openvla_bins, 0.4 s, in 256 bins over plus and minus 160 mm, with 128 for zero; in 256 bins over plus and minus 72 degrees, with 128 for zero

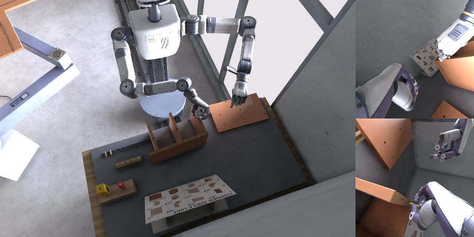R 127 13 1319, -5 99 16, 100 4 3, 0, tips 17 36 106, 19 54 108, 7 44 68, -10 41 61, -21 40 55. L 303 -71 1341, -19 83 53, 13 -51 85, 0, tips 21 -44 80, 17 -48 125, 6 -44 74, -10 -40 66, -22 -39 60. Base. Camera 1412, 0 -43 -90

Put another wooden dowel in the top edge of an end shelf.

128 129 130 128 128 128 0 128 128 128 128 128 128 128 128 128 128 128 128 128 128 128 128 128 128 128 128 128 0 128 128 128 128 128 128 128 128 128 128 128 128 128 128 128 128 128 128
